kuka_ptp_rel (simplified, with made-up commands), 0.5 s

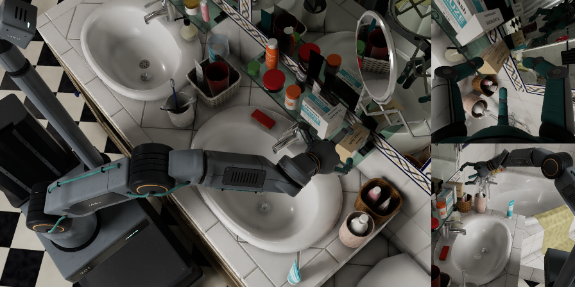R joints -52 50 60 50 44 -34, 435 710 345, -4 83 -55, 83 34 44, 77, tips 0 -47 146, 40 23 146, -40 23 147. Torso joints 586. Camera 696 187 1471, -39 21 -90, 62 78 -9

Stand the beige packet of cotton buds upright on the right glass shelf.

PTP_REL {A1 4.87, A2 -9.32, A3 16.58, A4 7.70, A5 1.53, A6 -13.69}
GRIP(76.4)
